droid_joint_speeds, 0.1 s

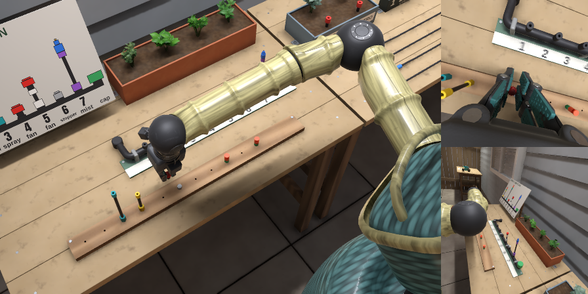R joints 99 12 81 105 81 80 -92, 656 191 85, 25 3 -97, 13 -99 0, 15. Torso joints 565. Camera -13 351 1159, 51 -25 -82, -44 -90 0

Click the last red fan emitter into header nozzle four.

[0.08, 0.30, -0.01, -0.07, 0.10, -0.05, -0.38, 1.00, -0.002]
